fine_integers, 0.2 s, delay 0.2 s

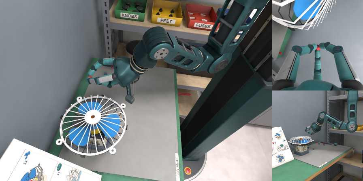R 477 74 200, 93 -3 -38, 38 3 93, 9, tips 0 -11 151, 12 7 153, -12 7 152. Base. Camera 362 426 578, -6 -63 -77, -100 0 8
47722,7376,19961,14697,14852,9519,871,0,-1060,15096,1196,690,15266,-1174,678,15192,0,0,0

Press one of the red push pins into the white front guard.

52212,16613,19457,8198,20707,8010,0,0,-291,14723,96,-109,14566,-77,-120,14501,11,0,1
